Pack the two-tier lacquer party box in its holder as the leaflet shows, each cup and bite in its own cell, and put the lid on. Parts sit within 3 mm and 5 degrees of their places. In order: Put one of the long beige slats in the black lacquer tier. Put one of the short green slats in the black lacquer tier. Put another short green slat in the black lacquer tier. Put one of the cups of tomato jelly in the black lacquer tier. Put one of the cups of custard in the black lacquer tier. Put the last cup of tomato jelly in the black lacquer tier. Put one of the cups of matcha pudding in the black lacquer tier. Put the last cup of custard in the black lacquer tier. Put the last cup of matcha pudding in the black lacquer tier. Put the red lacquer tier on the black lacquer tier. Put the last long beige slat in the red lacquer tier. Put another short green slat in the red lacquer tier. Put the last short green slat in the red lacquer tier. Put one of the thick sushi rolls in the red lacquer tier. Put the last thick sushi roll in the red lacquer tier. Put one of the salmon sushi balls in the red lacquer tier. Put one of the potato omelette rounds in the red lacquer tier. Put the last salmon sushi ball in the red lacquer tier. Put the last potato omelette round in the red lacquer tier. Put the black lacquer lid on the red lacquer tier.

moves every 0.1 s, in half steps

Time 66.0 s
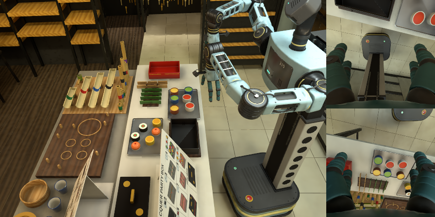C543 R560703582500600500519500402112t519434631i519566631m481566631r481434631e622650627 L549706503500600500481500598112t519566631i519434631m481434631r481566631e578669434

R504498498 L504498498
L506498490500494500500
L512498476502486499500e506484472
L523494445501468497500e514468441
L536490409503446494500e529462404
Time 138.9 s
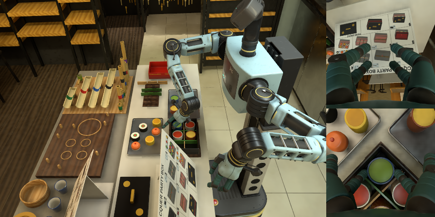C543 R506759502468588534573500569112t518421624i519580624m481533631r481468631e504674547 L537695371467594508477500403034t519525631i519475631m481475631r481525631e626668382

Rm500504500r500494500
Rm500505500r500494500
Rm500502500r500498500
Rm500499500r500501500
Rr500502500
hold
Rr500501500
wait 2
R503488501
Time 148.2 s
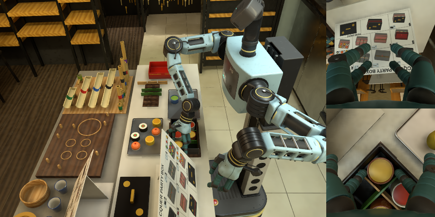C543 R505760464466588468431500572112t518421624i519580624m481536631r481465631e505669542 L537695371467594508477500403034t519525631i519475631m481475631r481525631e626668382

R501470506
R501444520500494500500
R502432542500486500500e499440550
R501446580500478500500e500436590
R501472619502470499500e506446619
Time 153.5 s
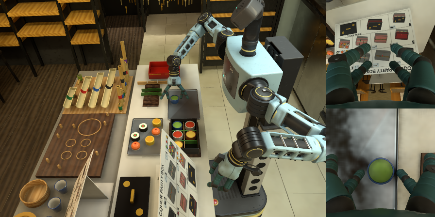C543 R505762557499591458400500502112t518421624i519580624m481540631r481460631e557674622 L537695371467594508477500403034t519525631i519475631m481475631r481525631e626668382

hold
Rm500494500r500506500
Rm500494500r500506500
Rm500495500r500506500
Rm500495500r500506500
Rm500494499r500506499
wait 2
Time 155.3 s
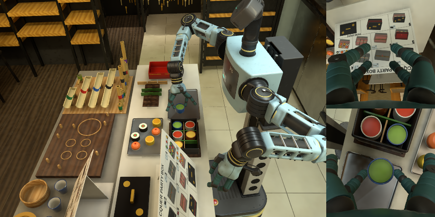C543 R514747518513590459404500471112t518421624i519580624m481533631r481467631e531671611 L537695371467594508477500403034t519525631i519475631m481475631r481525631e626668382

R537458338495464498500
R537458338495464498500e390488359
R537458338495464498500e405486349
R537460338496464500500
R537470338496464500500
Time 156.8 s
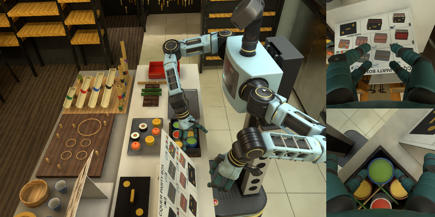C543 R526752463532588466428500431112t518421624i519580624m481533631r481467631e504680555 L537695371467594508477500403034t519525631i519475631m481475631r481525631e626668382

hold
hold
hold
R502498504
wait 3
R502504504
R502510504
R502520504
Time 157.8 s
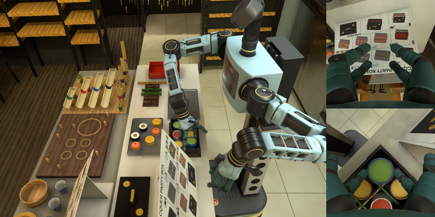C543 R526753463532588466428500431112t518421624i519580624m481533631r481467631e504680555 L537695371467594508477500403034t519525631i519475631m481475631r481525631e626668382

R502526504e501506488
R502528504e501506488
R502524504e502510490
R499520503
R502516504501500502500
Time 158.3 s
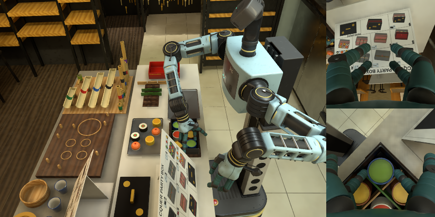C543 R526759464532588466428500431112t518421624i519580624m481533631r481467631e505682554 L537695371467594508477500403034t519525631i519475631m481475631r481525631e626668382

hold
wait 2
R501498502
hold
hold
Rm500503500r500497500
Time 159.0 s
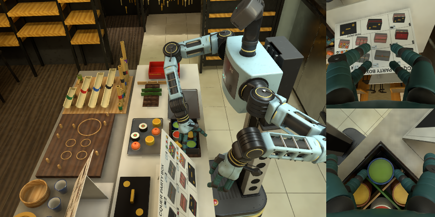C543 R526760464532589466428500431112t518421624i519580624m481533631r481467631e505682554 L537695371467594508477500403034t519525631i519475631m481475631r481525631e626668382

Rm500504500r500496500
Rm500504500r500496500
Rm500502500r500498500
Rm500499500r500501500
R501500502m500499500r500501500
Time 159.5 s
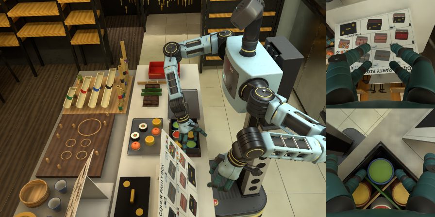C543 R526759464532589466428500431112t518421624i519580624m481536631r481464631e505682554 L537695371467594508477500403034t519525631i519475631m481475631r481525631e626668382

hold
hold
hold
R503490501
R503480501
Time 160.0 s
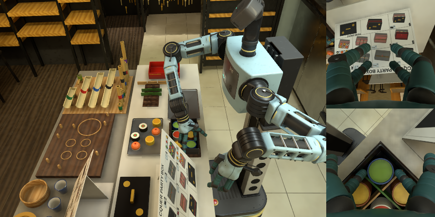C543 R526759464532589466428500431112t518421624i519580624m481536631r481464631e505682553 L537695371467594508477500403034t519525631i519475631m481475631r481525631e626668382

R501464502
R502452504
R502454504
R504462503
R501478502
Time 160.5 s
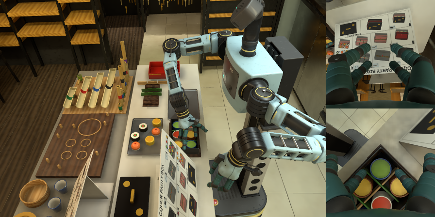C543 R526751464532589466428499431112t518421624i519580624m481536631r481464631e504678555 L537695371467594508477500403034t519525631i519475631m481475631r481525631e626668382

hold
hold
hold
hold
R502484504500502500500t500523507i500474507m500495500r500505500
R498470510501508502500t500525507
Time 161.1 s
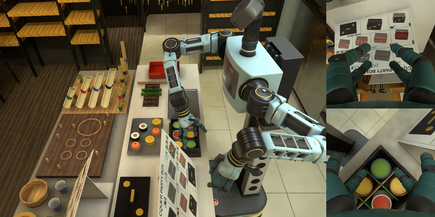C543 R526749464532589466427500431112t518433629i519569629m481534631r481466631e504678555 L537695371467594508477500403034t519525631i519475631m481475631r481525631e626668382

R484468542501524506500t500520504i500479504m500495500r500505500
R465478579503540510500t500513501i500487501m500495500r500505500
R449490619504556512500t500512500i500488500m500496500r500505500
R443498641505564513500t500511500i500488500e530452635
R442502652507568514500t500511500i500489500e544456635
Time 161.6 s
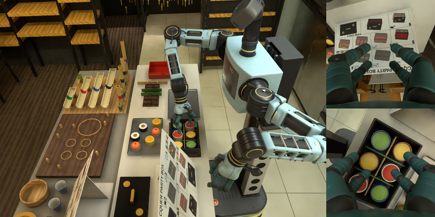C543 R517746483512591461409494459073t518456631i519546631m481528631r481473632e506669573 L537695371467594508477500403034t519525631i519475631m481475631r481525631e626668382

R444504656510570515500t500511500i500489500
R445504658512570514500t500511500i500488500
R447504658514572513500t500512500i500488500
R450506659515572512500t500505500i500490500
R454506662516572510500t500504500i500495500
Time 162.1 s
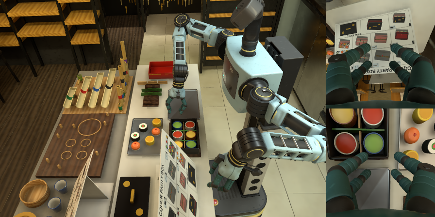C543 R505747515485594468401487507043t518471631i519530631m481528631r481473632e520666601 L537695371467594508477500403034t519525631i519475631m481475631r481525631e626668382

R456506661518570509500t500502499m500497499r500502499
R459506664519570506500t500502500i500498500m500499500r500500499
R462508664521572505500
R465508665520572503500r500499500
R469506665522572502500
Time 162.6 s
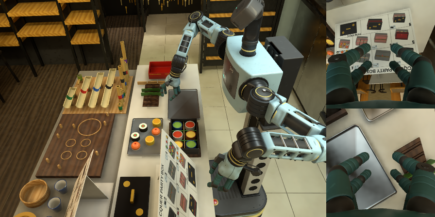C543 R496748549471595491417480552039t518473631i519528631m481527631r481473631e542670617 L537695371467594508477500403034t519525631i519475631m481475631r481525631e626668382

R473506668521572501500
R475506669521572498500
R478506669521572496500
R480506669520572494500
R483506669520572494500
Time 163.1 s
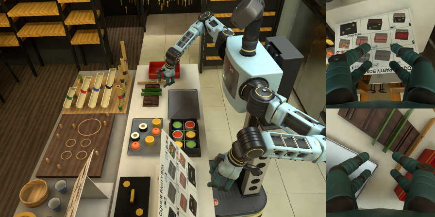C543 R490749583475595517452472583039t518473631i519528631m481527631r481473631e557673622 L537695371467594508477500403034t519525631i519475631m481475631r481525631e626668382

R487506669520572492500
R491506669519572490500
R495506663517568489500
R496506649514562488500
R499516606511548492500
